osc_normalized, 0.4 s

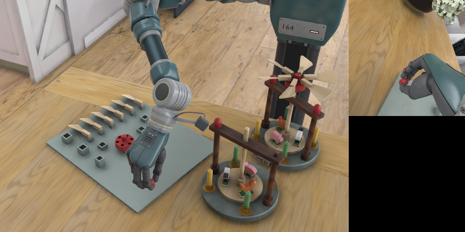R 658 -210 76, 1 0 -100, 97 -24 1, 12, tips 15 33 124, 24 59 125, 7 61 126, -10 40 64, -21 39 58. Base. Camera 1322 144 869, -72 -32 -62, -40 92 0

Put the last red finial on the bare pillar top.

[-0.118, 0.327, 0.477, 0.000, 0.000, 0.000, 1.00, 0.000, 0.022, -0.008, -0.003, -0.022, -0.005, -0.005, -0.013, -0.005, 0.001, -0.001, -0.024, 0.004, 0.003, -0.016, 0.000, 0.000, 0.000]
